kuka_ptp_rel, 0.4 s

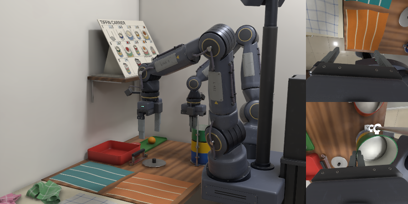R joints -27 13 -24 124 -20 47 108, 348 -210 154, 0 0 -100, -100 0 0, 3. L joints -23 0 -16 116 -21 68 16, 339 236 247, 0 0 -100, 0 -100 0, 110. Torso joints 517. Base. Camera -339 1480 625, 46 -87 -18, -88 -47 1

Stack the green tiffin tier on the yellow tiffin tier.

R: PTP_REL {A1 0.46, A2 0.89, A3 -0.11, A4 0.28, A5 0.07, A6 -1.28, A7 -0.24}
R: GRIP(0.2)
